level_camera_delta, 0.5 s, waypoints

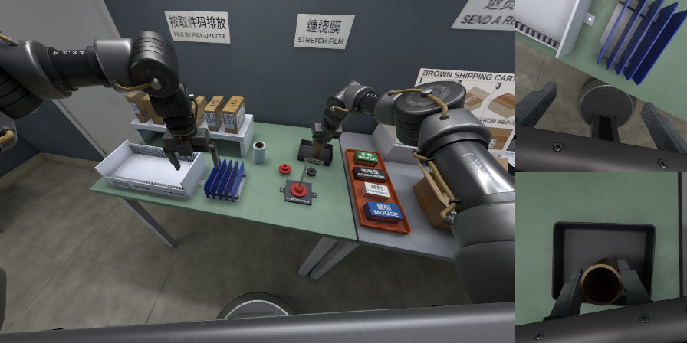R 291 509 644, 1 94 34, 100 0 -3, 43. L -190 384 375, 0 100 0, 100 0 5, 110. Base. Camera 597, 0 74 67, 100 0 0

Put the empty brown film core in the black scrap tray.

R500501501500500500517 L500500500 B500500500
